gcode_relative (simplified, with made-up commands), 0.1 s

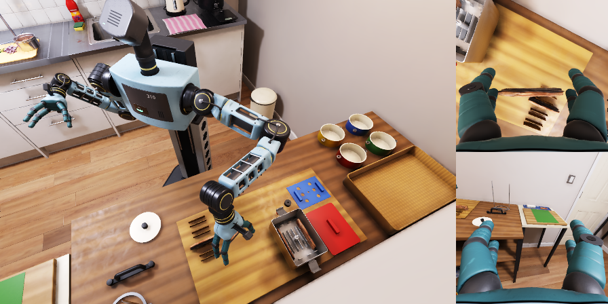R 306 -352 1091, 86 50 -14, 52 -83 19, 112, tips 19 -66 131, 19 66 131, -19 66 131, -19 -66 131. L 446 487 981, 14 30 -94, 93 -37 3, 110, tips 19 63 131, 19 -63 131, -19 -66 130, -19 66 130. Base. Camera 646 543 1706, -57 -22 -79, -36 93 -1

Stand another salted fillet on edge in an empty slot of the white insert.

T2 G91 G1 X-10.6 Y16.7 Z0.2 A0.0 B0.7 C5.5 S110.3
